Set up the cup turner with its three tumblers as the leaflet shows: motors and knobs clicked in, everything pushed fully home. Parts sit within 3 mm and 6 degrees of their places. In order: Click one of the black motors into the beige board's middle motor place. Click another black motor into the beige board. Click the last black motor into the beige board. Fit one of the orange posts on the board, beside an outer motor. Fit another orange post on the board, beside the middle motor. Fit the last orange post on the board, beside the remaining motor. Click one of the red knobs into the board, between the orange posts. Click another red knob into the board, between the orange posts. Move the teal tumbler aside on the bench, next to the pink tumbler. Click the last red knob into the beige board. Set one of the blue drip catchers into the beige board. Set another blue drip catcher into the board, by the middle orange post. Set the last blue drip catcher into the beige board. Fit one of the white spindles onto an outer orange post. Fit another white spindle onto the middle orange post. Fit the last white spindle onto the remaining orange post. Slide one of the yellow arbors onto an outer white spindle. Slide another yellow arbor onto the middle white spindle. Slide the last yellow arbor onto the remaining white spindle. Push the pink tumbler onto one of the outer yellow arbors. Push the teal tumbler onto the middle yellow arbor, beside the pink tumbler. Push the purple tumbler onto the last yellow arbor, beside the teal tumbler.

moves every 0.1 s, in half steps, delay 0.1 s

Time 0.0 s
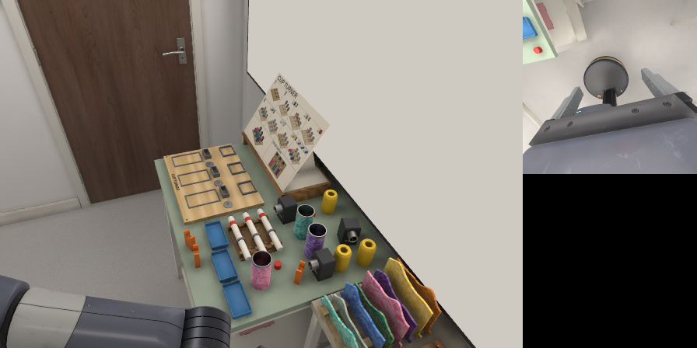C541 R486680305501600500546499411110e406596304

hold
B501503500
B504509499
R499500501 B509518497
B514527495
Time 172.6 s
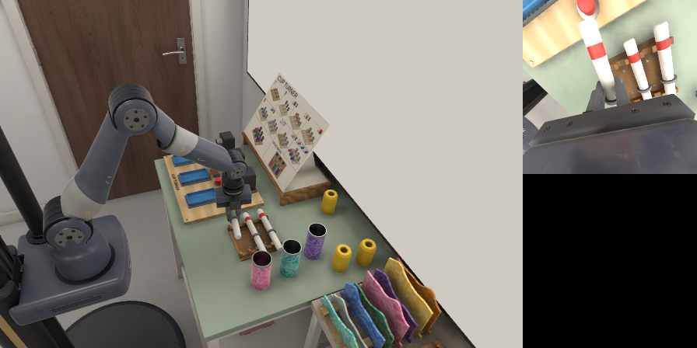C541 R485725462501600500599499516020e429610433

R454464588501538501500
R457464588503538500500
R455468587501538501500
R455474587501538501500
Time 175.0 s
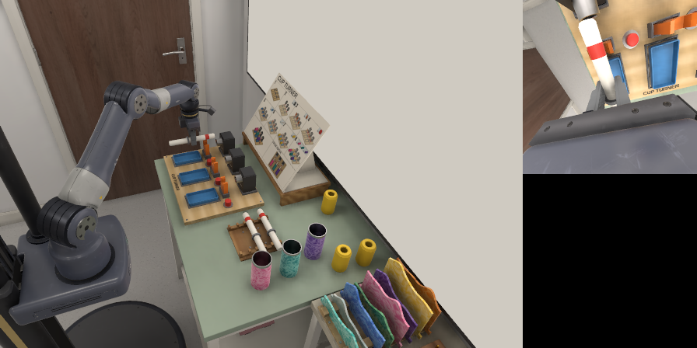C541 R439720554501600501537500407020e410633479

R500500497
hold
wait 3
R500504497
R501510499
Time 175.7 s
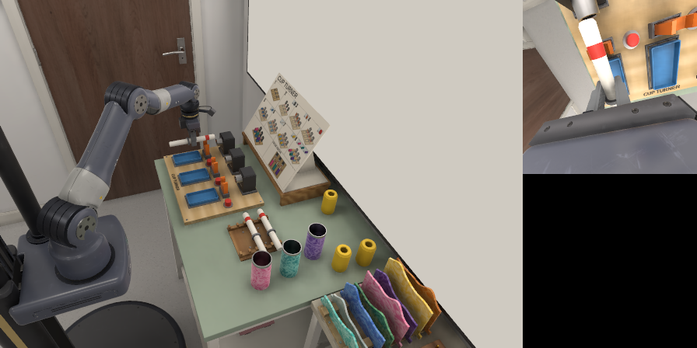C541 R439721554501600501537500407020e410633480

R503518497
R503522497501500501500
R500528497
R501526499
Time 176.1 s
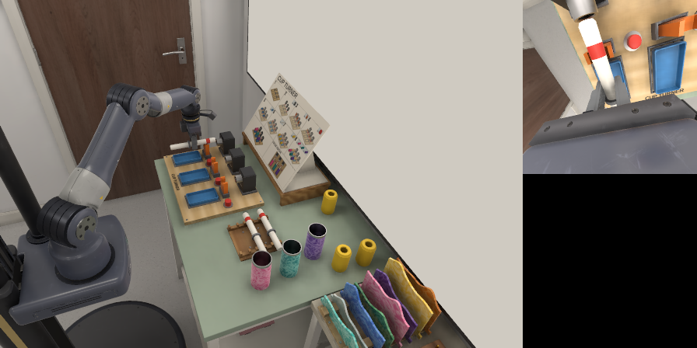C541 R440726554501600501537501407020e411635481

R504518501
R511506502
R520500505
R526500508
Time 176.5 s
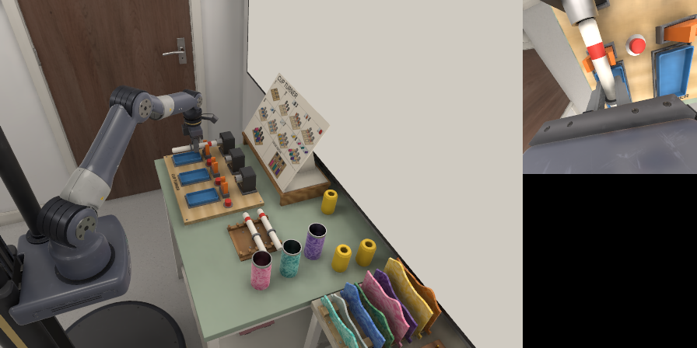C541 R443728555501600501538501407020e412638482

R523500508
R517500505
R511500502
R506500500
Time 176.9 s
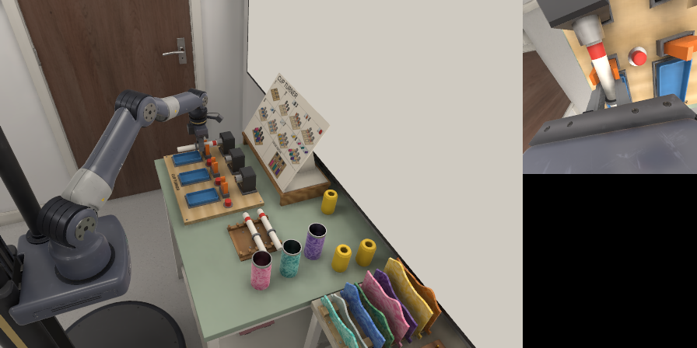C541 R446728556501600501537501407020e414641483

R506500500
hold
hold
R506500500500500500525
hold
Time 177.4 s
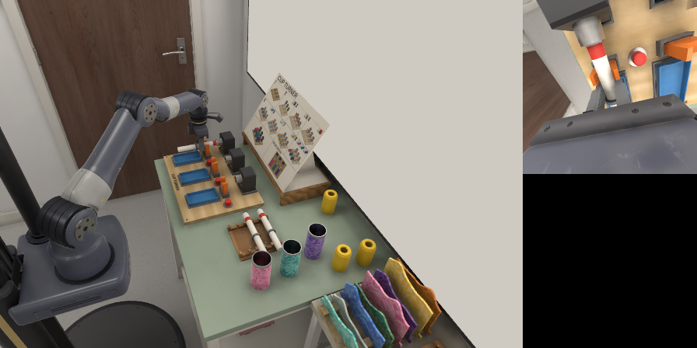C541 R446728556501600501537501407020e415642483

R501500499
hold
hold
hold
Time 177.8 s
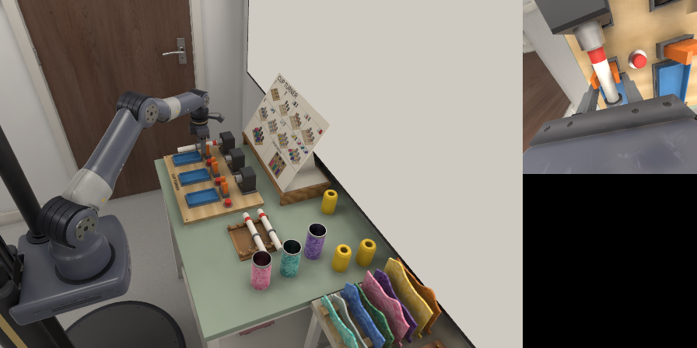C541 R447729557501600501537500407045e415642483

R499488499
R499468499
R501454493
R506450484500494500500
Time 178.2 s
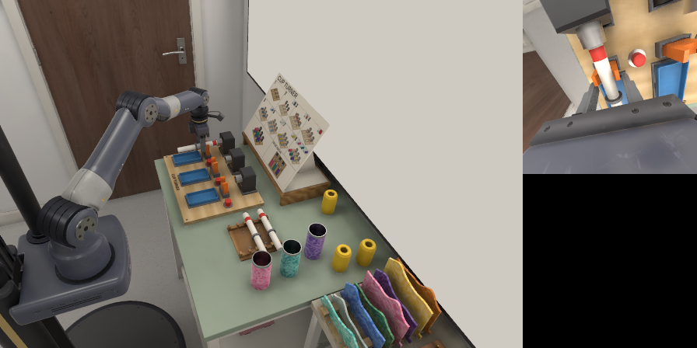C541 R447724557501600501537500407045e414640482

R516458465500486500500
R526472448500480500500
R536482432500472500500
R542484419500466500500
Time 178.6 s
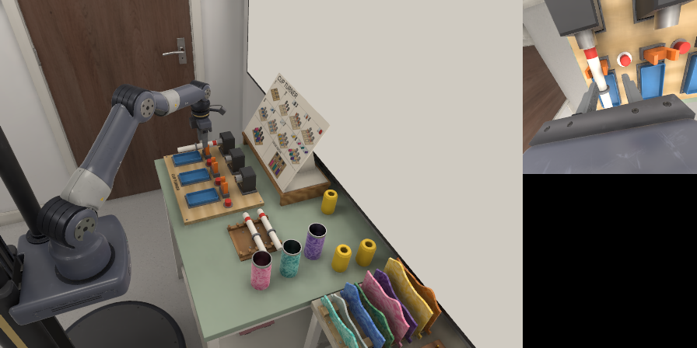C541 R452717548501600501548500412045e416631475

R546480412500464500500
R546480409500464500500
R546484409500462500500
R546488412500462500500
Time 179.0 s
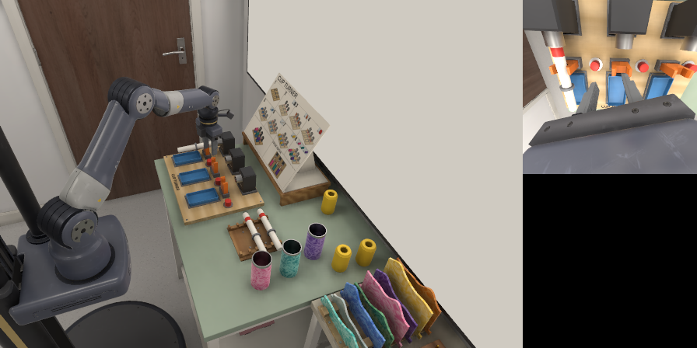C541 R462714530500600501570501429045e419621463

R548494410499462499500
R546498412499464499500
R548502410500464500500
R546504412500464500500
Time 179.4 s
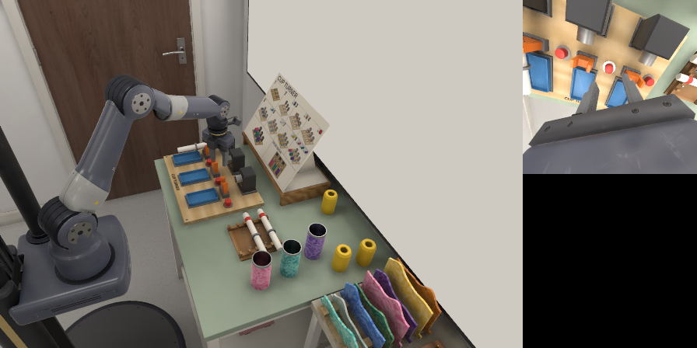C541 R472713511501600501587500452045e423615453

R546506409499462499500
R548504410499462499500
R548508410500462500500
R545514413500462500500
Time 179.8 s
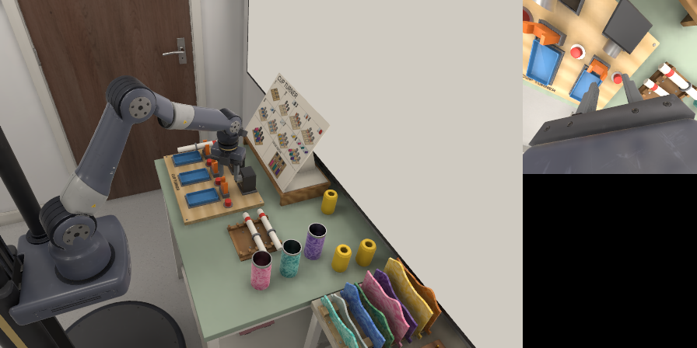C541 R483715491500600501598500478045e427613444

R546518412499462499500
R548524410499462499500
R548526410500464500500
R546526412500464500500
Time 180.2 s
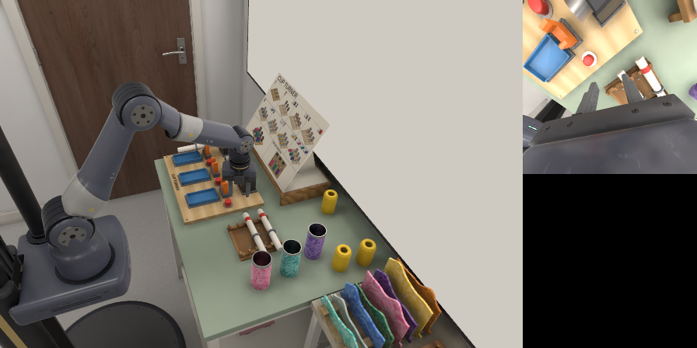C541 R493719472500600501600500507045e433614436

R544526418499464499500
R537522428499468499500
R529520442500476500500
R520520461501484499500
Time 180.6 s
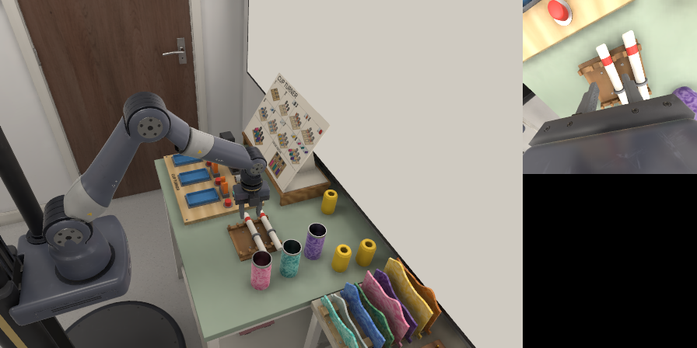C541 R503725455500600501595500532045e440617430

R511520480
R503518491499498499500
R499510499
R497504500
